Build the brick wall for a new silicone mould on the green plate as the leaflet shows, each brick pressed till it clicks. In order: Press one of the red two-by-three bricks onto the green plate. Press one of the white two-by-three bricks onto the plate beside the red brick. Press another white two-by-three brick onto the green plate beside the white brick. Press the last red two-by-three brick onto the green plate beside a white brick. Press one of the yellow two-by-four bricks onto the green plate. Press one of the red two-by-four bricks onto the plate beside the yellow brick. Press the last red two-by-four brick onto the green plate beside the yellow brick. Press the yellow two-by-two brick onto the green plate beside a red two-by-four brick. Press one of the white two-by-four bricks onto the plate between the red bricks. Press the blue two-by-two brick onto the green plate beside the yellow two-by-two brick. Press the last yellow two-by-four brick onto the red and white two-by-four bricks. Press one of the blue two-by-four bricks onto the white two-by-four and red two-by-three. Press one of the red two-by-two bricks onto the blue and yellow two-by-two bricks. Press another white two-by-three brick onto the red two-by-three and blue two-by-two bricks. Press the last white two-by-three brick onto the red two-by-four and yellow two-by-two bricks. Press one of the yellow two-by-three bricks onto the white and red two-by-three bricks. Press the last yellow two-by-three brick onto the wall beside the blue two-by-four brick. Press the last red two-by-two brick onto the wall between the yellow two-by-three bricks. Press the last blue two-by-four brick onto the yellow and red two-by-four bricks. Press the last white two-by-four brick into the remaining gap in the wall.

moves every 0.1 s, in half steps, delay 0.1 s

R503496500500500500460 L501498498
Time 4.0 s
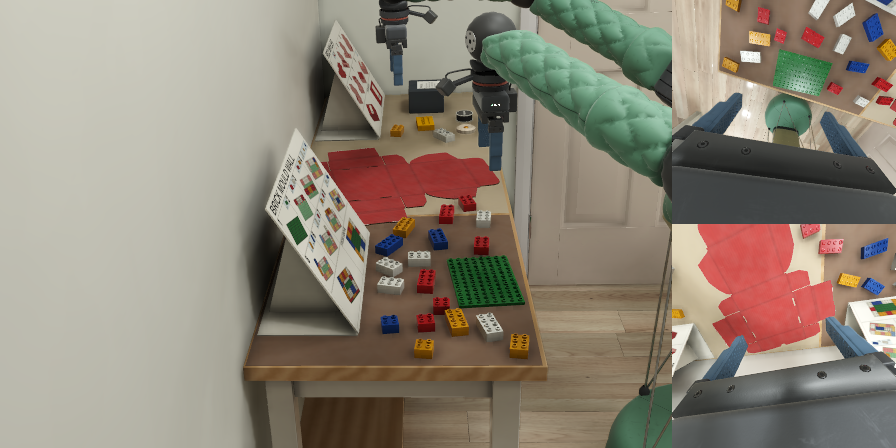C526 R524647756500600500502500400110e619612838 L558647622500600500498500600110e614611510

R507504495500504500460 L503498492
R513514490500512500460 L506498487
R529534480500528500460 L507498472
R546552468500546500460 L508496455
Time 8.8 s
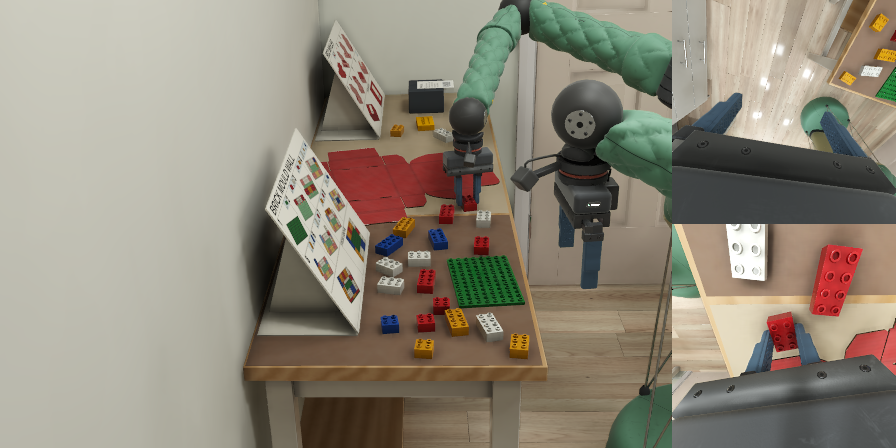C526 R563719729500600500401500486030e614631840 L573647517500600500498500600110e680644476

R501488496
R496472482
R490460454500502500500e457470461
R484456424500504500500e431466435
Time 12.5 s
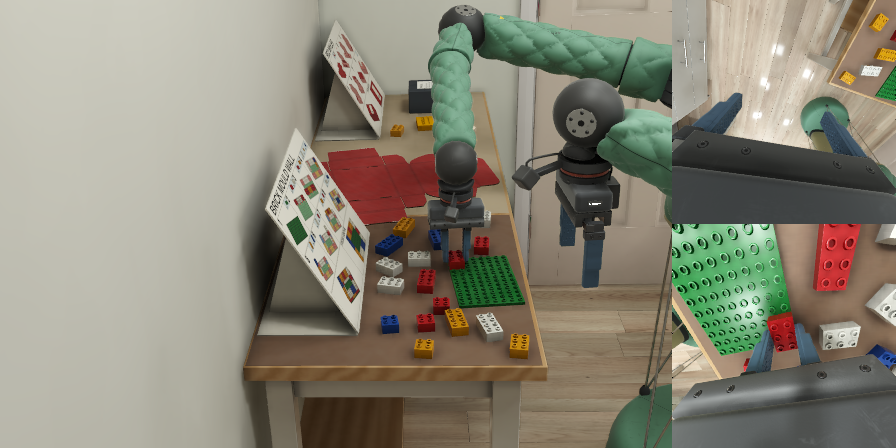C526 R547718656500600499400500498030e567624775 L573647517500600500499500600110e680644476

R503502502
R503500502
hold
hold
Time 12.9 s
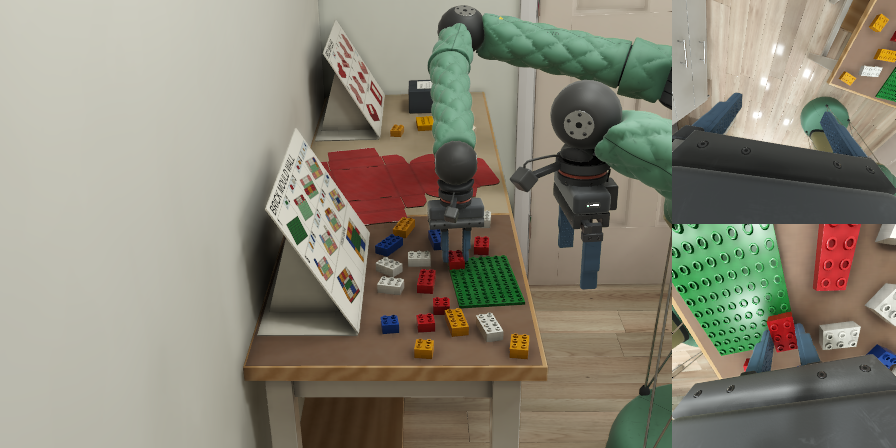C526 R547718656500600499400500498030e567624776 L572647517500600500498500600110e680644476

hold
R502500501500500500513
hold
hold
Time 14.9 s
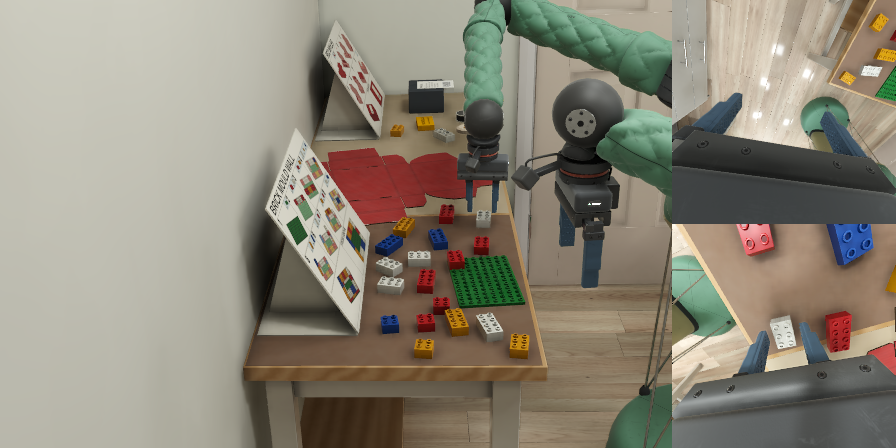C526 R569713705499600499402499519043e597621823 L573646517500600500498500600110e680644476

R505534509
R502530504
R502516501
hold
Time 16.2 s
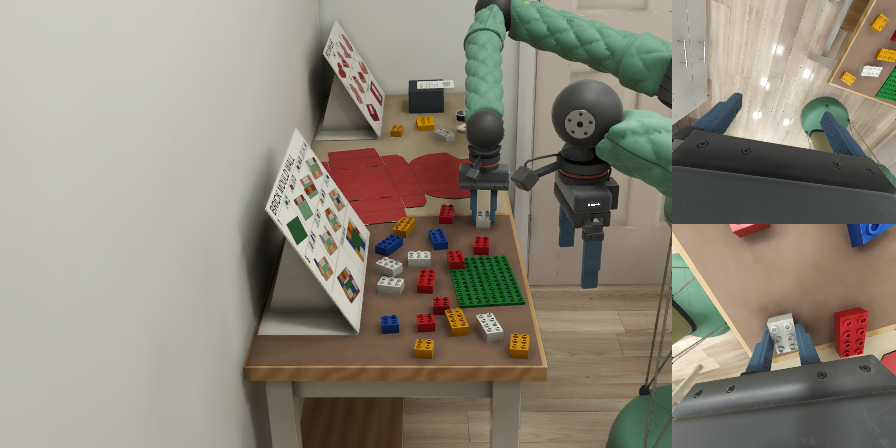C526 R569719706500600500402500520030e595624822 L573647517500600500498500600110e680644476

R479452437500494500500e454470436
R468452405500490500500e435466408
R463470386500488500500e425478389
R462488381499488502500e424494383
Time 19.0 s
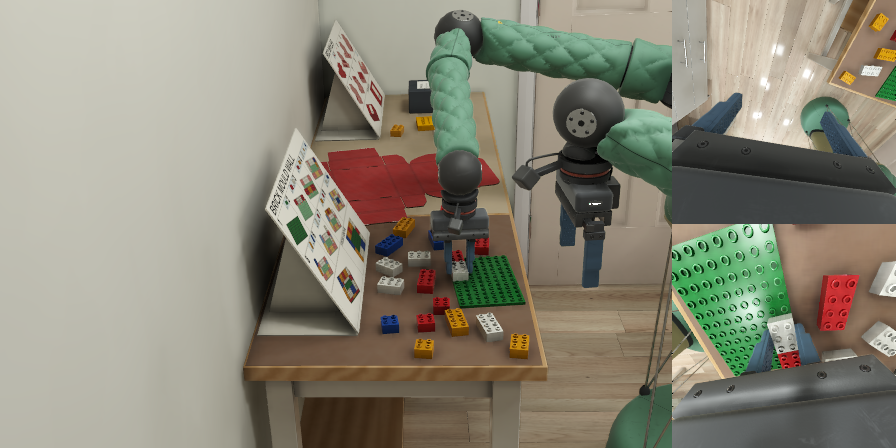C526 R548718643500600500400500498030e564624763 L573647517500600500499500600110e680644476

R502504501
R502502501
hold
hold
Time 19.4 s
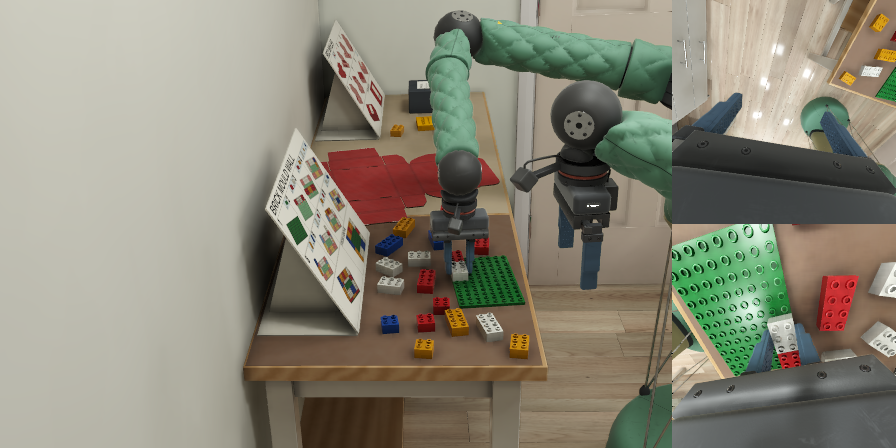C526 R547718643500600500400500498030e564624763 L572647517500600500498500600110e680644476

hold
R503502502498500499513
hold
hold
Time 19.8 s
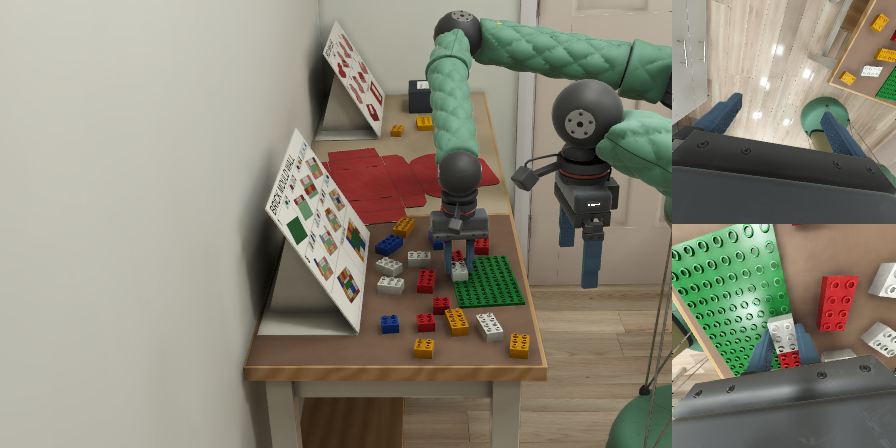C526 R548718643500600500400500498043e564625763 L573647517500600500498500600110e680644476

hold
R502490501
R500472503e500490490
R493456505500496500500e504480495
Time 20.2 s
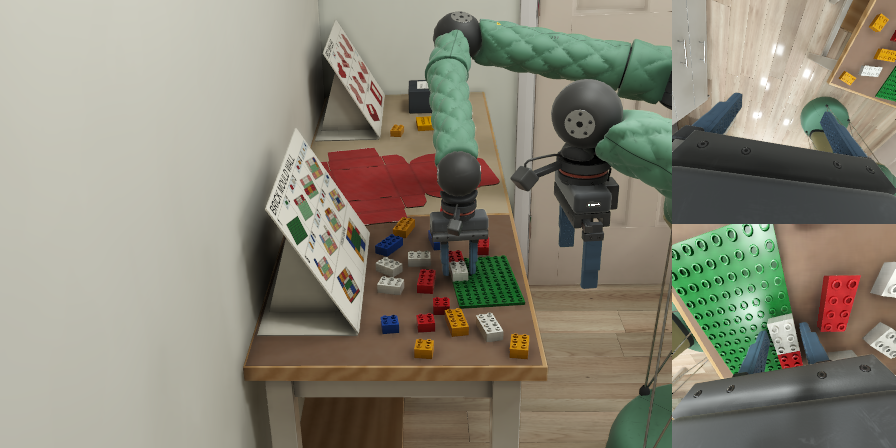C526 R547718643500600499400500498043e564624764 L573647517500600500498500600110e680644476

R473462512500482500500
R449480519500464500500
R423494526500450500500
R411498532502442501500
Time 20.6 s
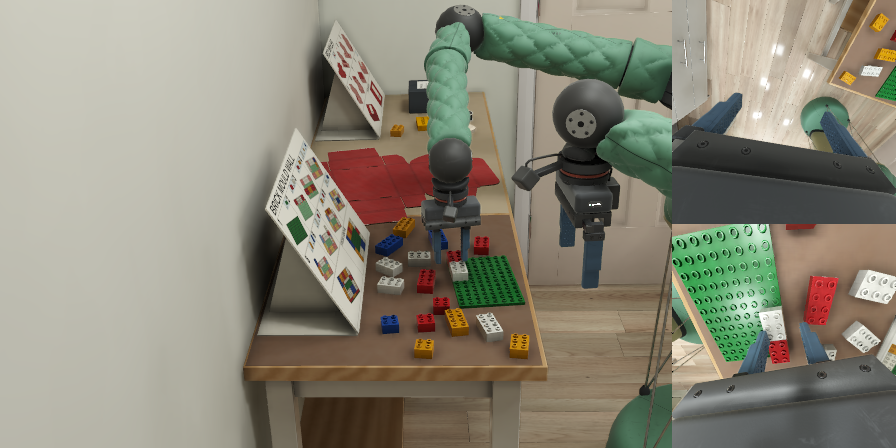C526 R540712646500600499402500480043e565624766 L573647517500600500498500600110e680644476

R407498533502440501500
R408496532499440502500e492528494
R422498527499446502500
R436502523500456503500
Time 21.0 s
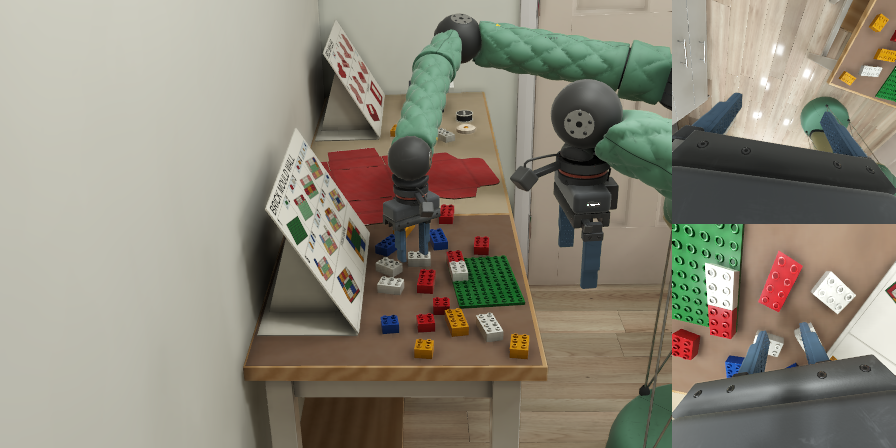C526 R520712652501600500419500441043e564628768 L573647517500600500498500600110e680644476

R460514515502472501500
R481526508500486500500
R493534505500494500500
R499530502
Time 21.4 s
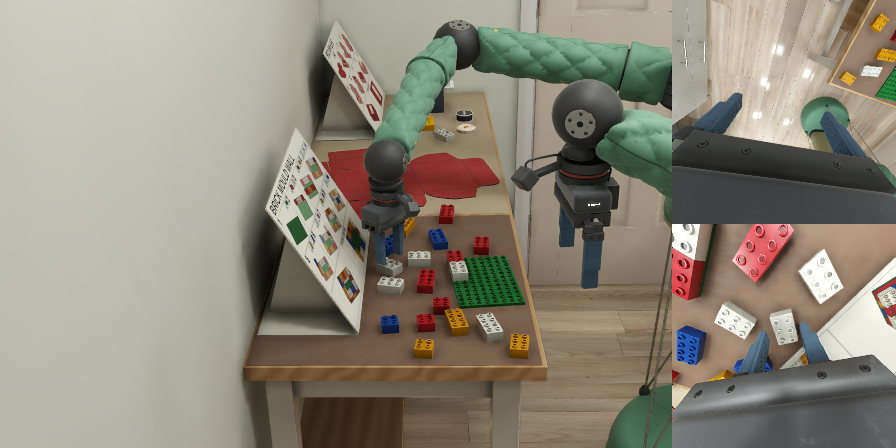C526 R512716655501600500431500427043e563633768 L573647517500600500498500600110e680644476

R503516500
hold
hold
hold
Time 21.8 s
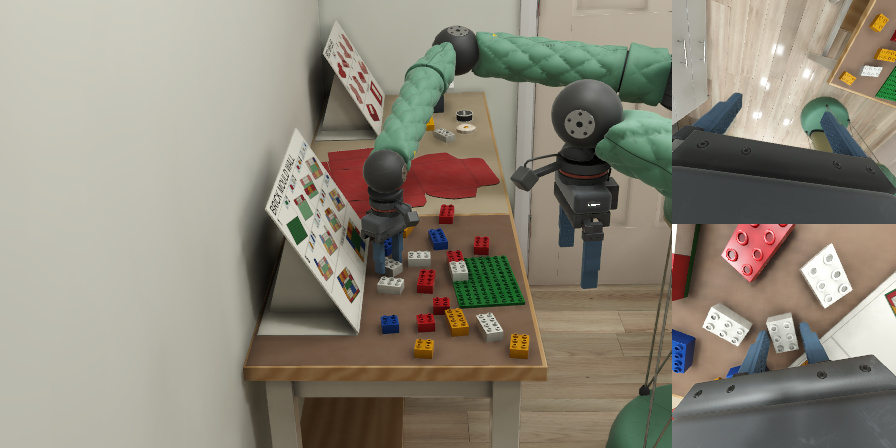C526 R512719654500600500431500427043e563634767 L573647517500600500499500600110e680644476

R500498503499500502460
R500498503500500500460
R502498501500500500460
hold
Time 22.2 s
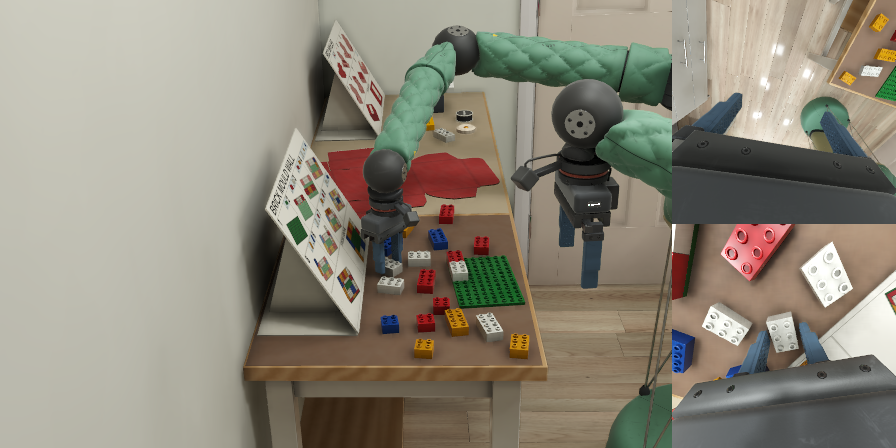C526 R512720655500600500432500427031e563634767 L573647517500600500498500600110e680644476

R502498501500500500490
R503498502500500500490
R510482497500504500490
R522454489499512502500
R546444470499528502500e501466480
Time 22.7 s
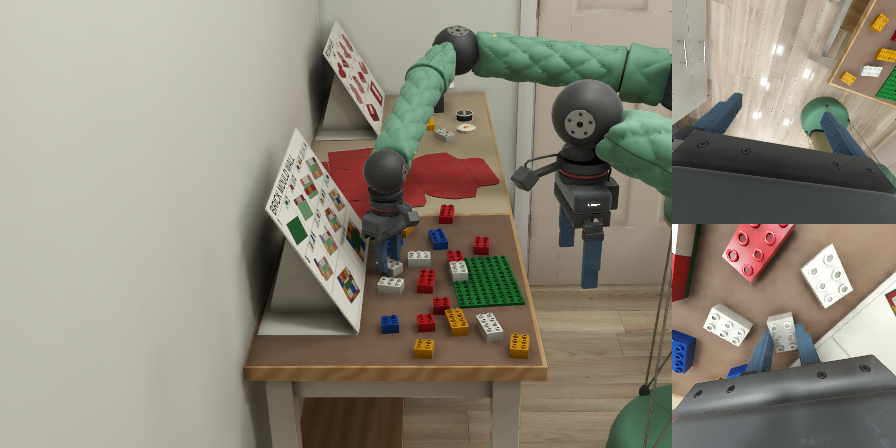C526 R513718654500600500430500429030e563632767 L573647517500600500498500600110e680644476

R578456450500550500500e497464465
R603474434501564498500e493472448
R609488431500568500500e492478445
R606496434498566499500e492482443
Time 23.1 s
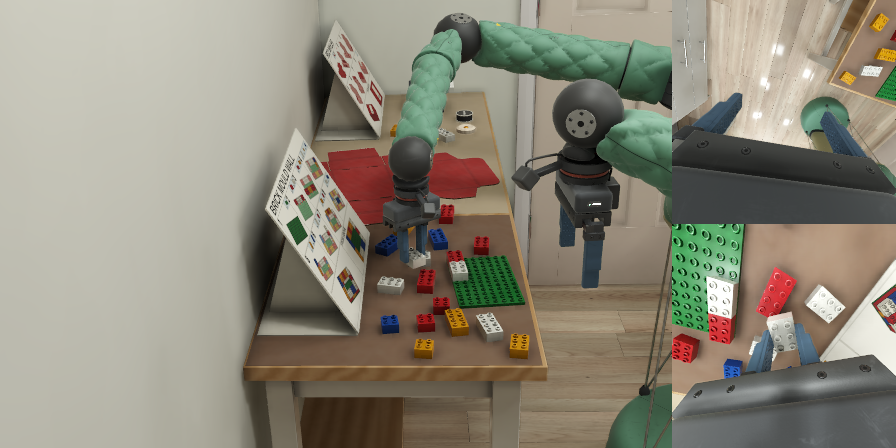C526 R530710643500600501409500459030e563624760 L573647517500600500498500600110e680644476

R592498442498558499500
R565500460498542499500
R539504477500524500500
R516504492500512500500
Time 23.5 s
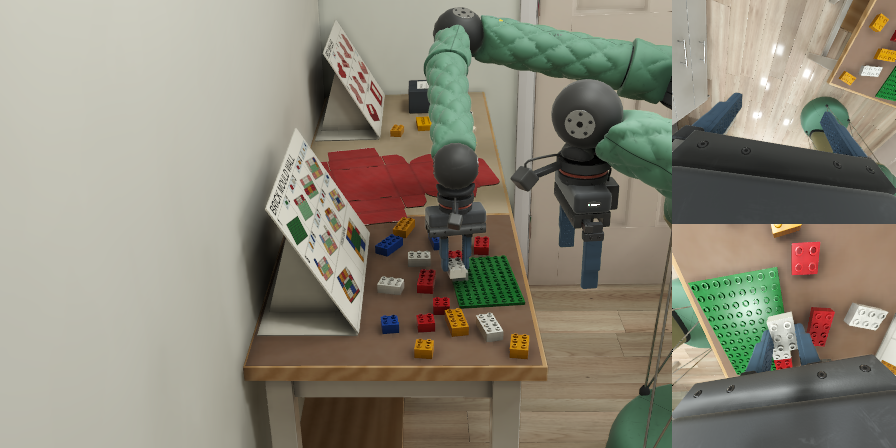C526 R547710632500600500400500494030e562620752 L573647517500600500499500600110e680644476

R507502498
hold
hold
hold
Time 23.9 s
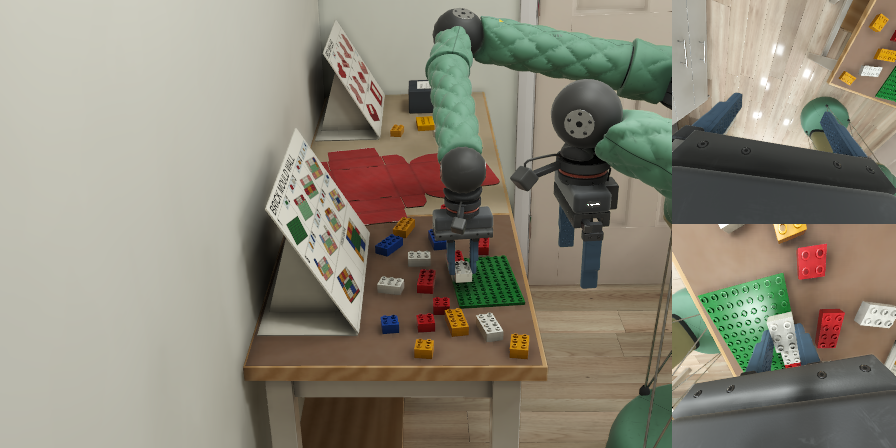C526 R548711631500600500400500498030e562620752 L573647517500600500498500600110e680644476

R502508504
R502518504
R502522507
R501518506
R502514504
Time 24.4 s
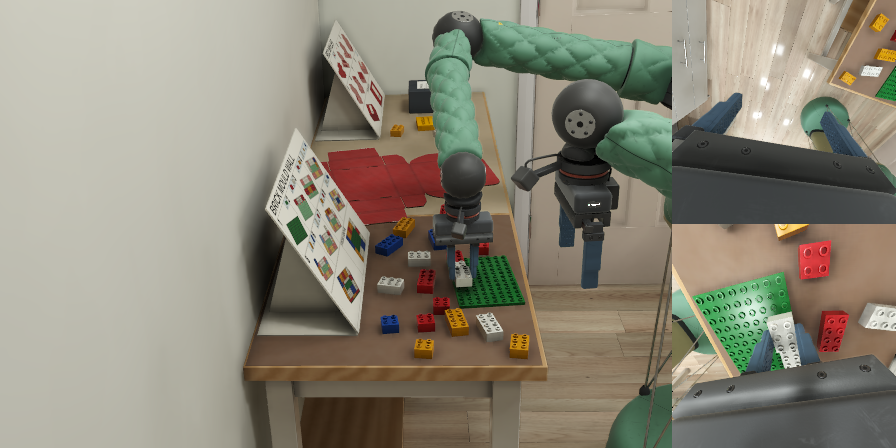C526 R548715632500600500400500497030e562623752 L573647517500600500498500600110e680644476

R502512501
R502518501
R502524501
R503526502
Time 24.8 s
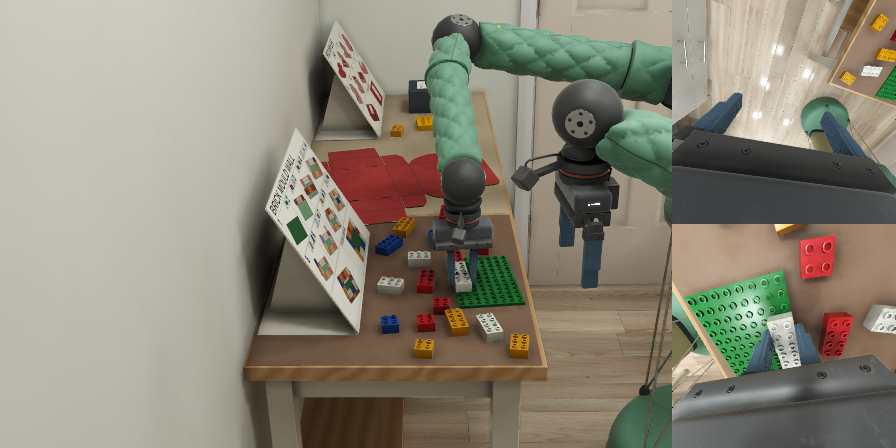C526 R548718632500600500400500497030e561624752 L573647517500600500499500600110e680644476

R503520502
R503512502
R503502502
hold
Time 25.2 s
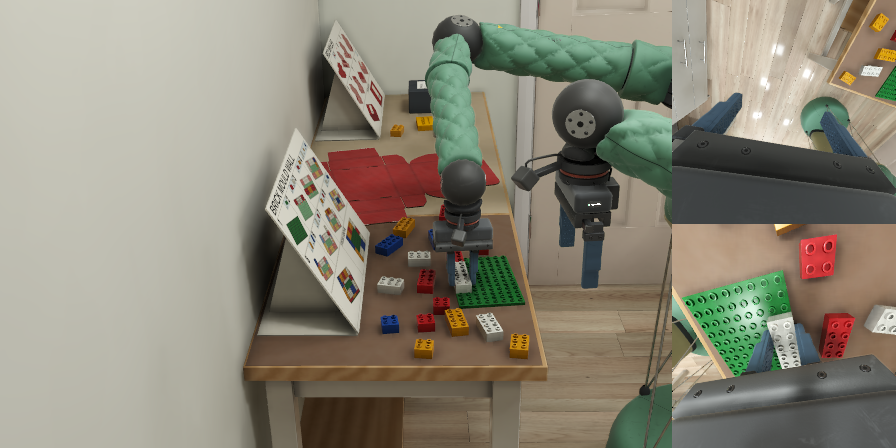C526 R548718632500600500400500497030e561625752 L573647517500600500498500600110e680644476

R503500502
hold
hold
R503500502498500499513
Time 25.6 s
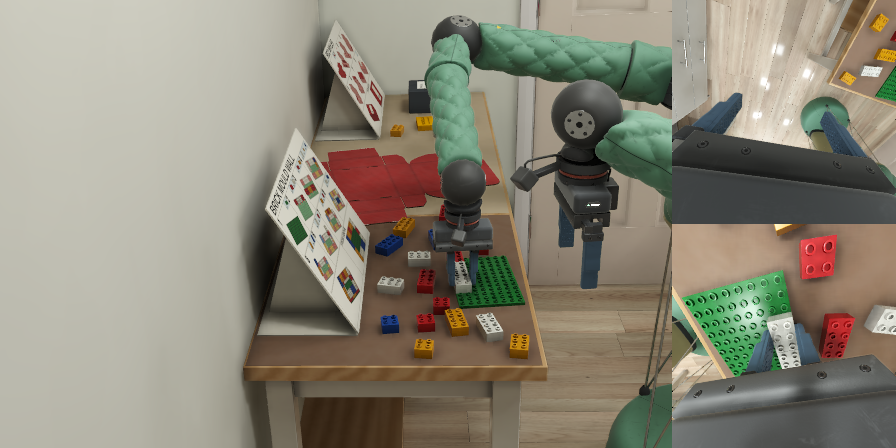C526 R548718632500600500400500497030e561624752 L573647517500600500498500600110e680644476

hold
hold
hold
R502494501
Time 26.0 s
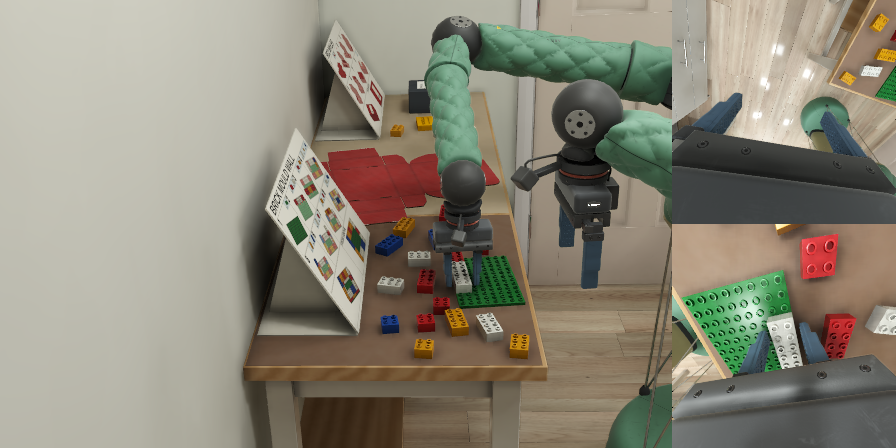C526 R548718632500600500400500497043e561625752 L573647517500600500498500600110e680644476

R502474504e502486491
R506454512500502500500e506476502
R514460537500506500500
R526482567500510500500
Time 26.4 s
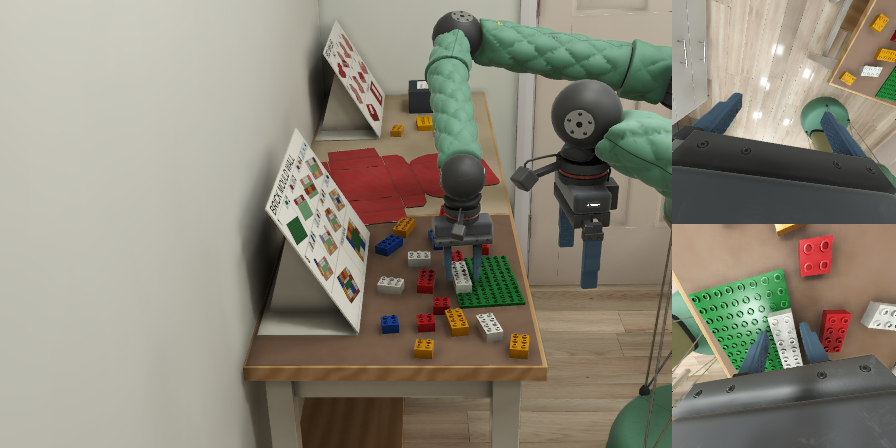C526 R548713633500600500400500498043e563620756 L573647517500600500499500600110e680644476

R535494591500514500500
R541496606500516500500
R545498614500518500500e533492597
R544498609500516500500e536490593
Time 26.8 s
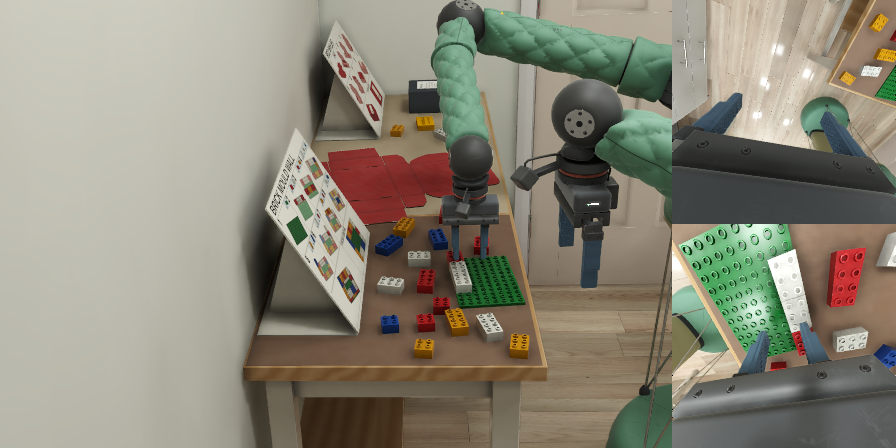C526 R556712653500600499400500509043e569618776 L573647517500600500499500600110e680644476

R539498595501514498500
R530502578501512498500
R520516552
R512528527500504500500
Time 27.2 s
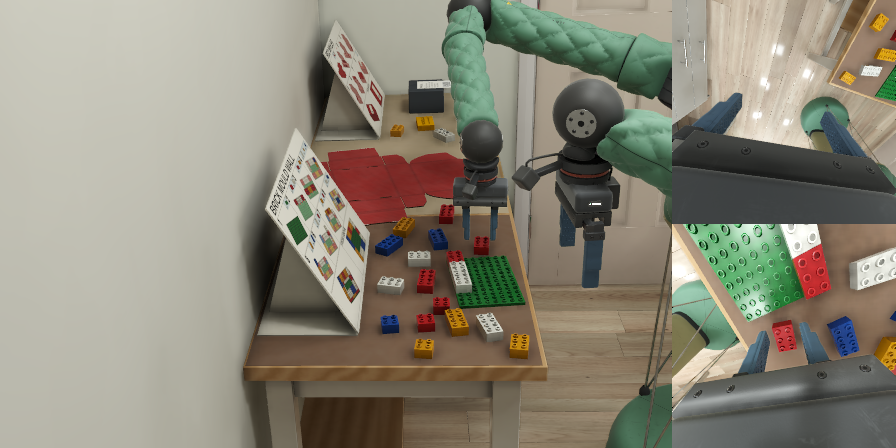C526 R563712671500600500402500519043e576618792 L573647517500600500498500600110e680644476

R505534509
R502530504
R502516501
R502504501
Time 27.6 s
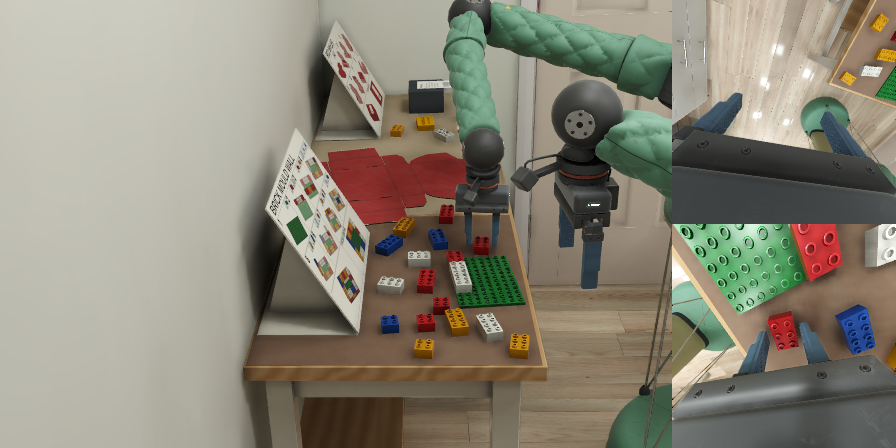C526 R563719673500600500402500520043e575621792 L572647517500600500498500600110e680644476

hold
hold
R502498501500500500460
R502498501500500500460
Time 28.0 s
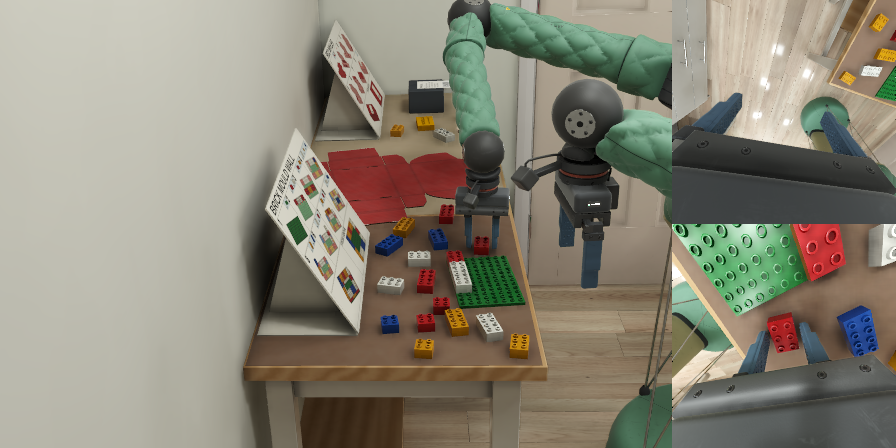C526 R564720673500600500402500520043e575621792 L573647517500600500499500600110e680644476

R502496501500500500460
R503496502500500500468
R502494501
R497482488500498500500
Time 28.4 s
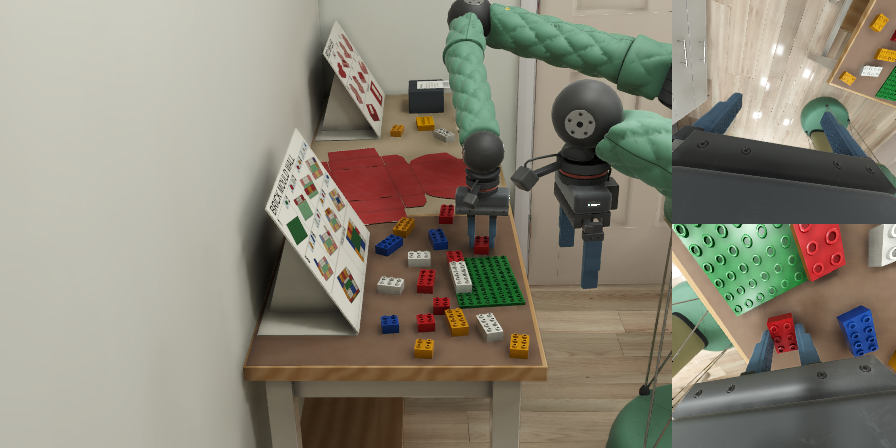C526 R564719673500600500402500520031e575621792 L573647517500600500498500600110e680644476

R490466467500496500500e485482460
R482454429500492500500
R472450396499488502500
R466468376499486502500e456496378
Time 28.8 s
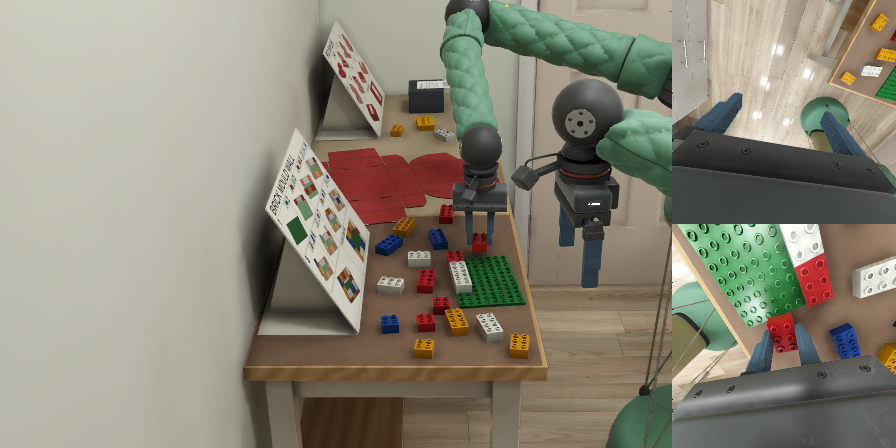C526 R560711659500600500401500514031e570617779 L573647517500600500498500600110e680644476

R464486375499486502500
R464496375500486500500
R466498379499486502500
R471500392499488502500
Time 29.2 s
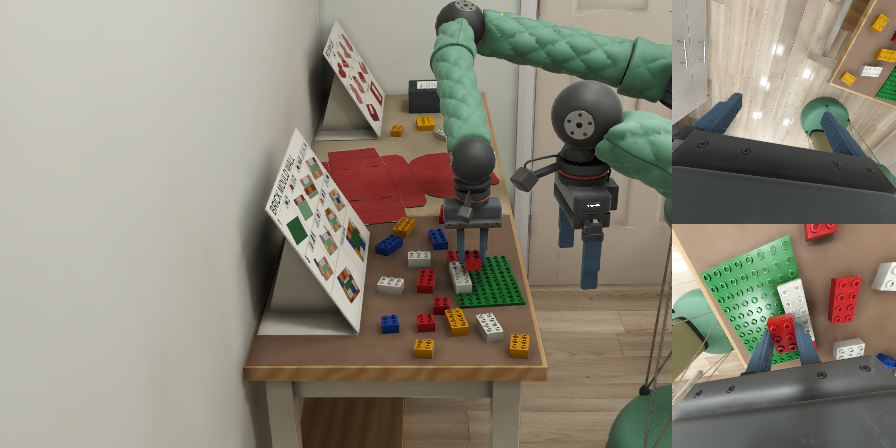C526 R552710632501600500400501504030e563619754 L572647517500600500499500600110e680644476

R477500413499490502500e484520408
R485502445499492502500e490516436
R493504474e494512462
R498502493e495516483
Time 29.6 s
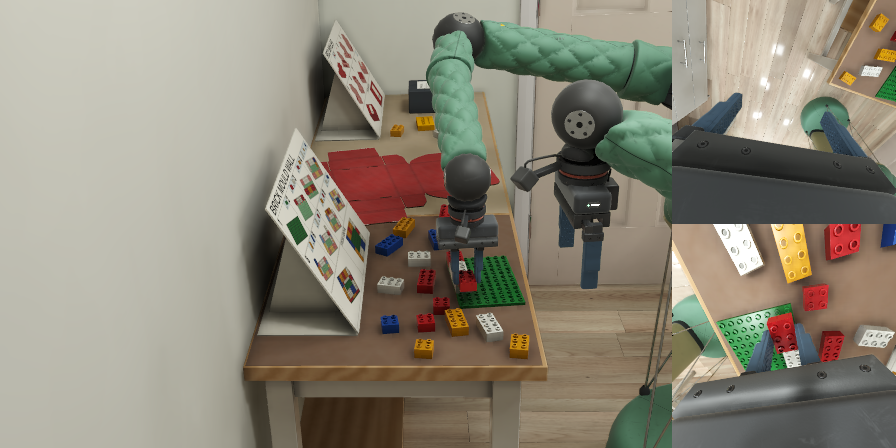C526 R548711619500600500400500498030e561621741 L573647517500600500499500600110e680644476

Re496514489
hold
hold
R503510502
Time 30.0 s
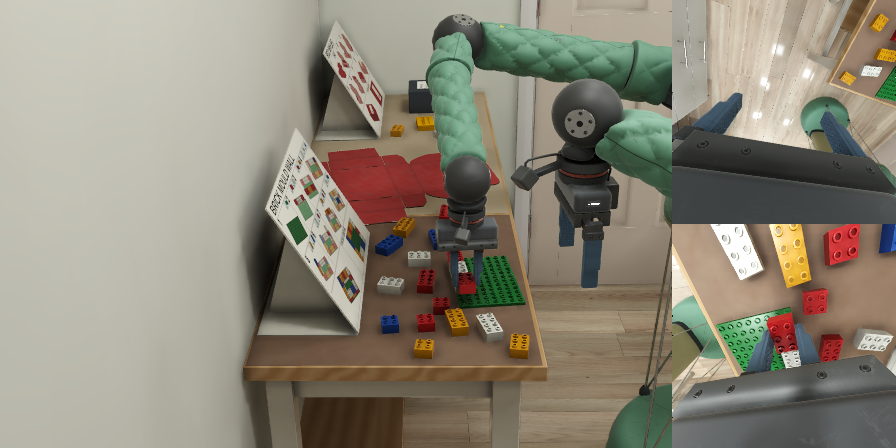C526 R548711619500600500400500498030e561621740 L573647517500600500498500600110e680644476

R503520502
R502522504
R502518504
R502514504
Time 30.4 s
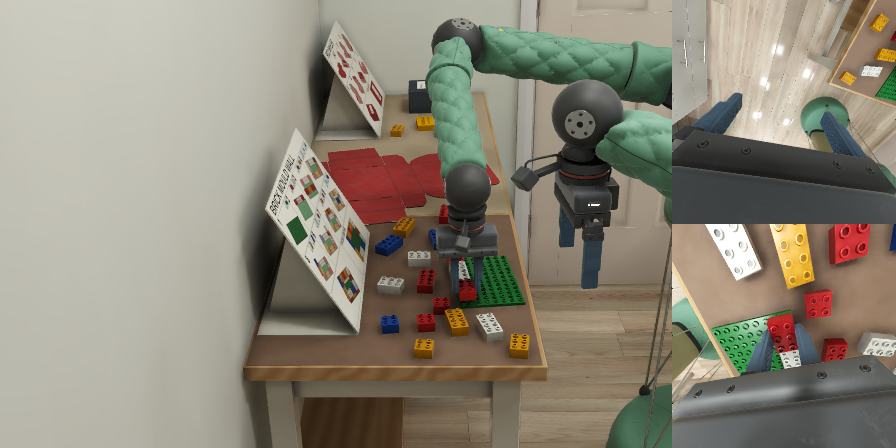C526 R548716619500600500400500498030e560624740 L573647517500600500498500600110e680644476

R503512502
R502516501
R502524501
R502526501
